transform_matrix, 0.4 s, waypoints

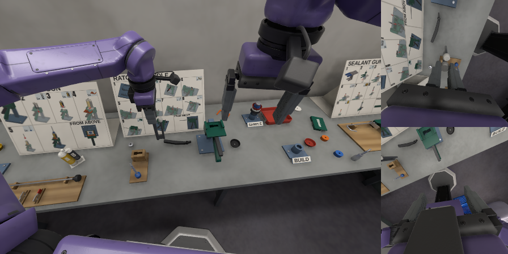R 346 -95 402, 0 0 -100, 0 -100 0, 94. L 460 169 248, -1 1 -100, -98 -21 0, 20. Base. Camera 127 7 607, 65 6 -76, 9 -100 0
right matrix: 1.000 -0.002 0.001 0.346 -0.002 -1.000 0.000 -0.095 0.001 0.000 -1.000 0.402; gripper: 0.094
left matrix: 0.208 -0.978 -0.006 0.460 -0.978 -0.209 0.012 0.169 -0.013 0.004 -1.000 0.248; gripper: 0.020
base: 0.000 0.000 0.000

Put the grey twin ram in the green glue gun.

right matrix: 1.000 -0.002 0.001 0.346 -0.002 -1.000 0.001 -0.094 0.001 -0.001 -1.000 0.402
left matrix: 0.208 -0.978 0.000 0.506 -0.978 -0.208 0.003 0.026 -0.003 -0.001 -1.000 0.303; gripper: 0.000
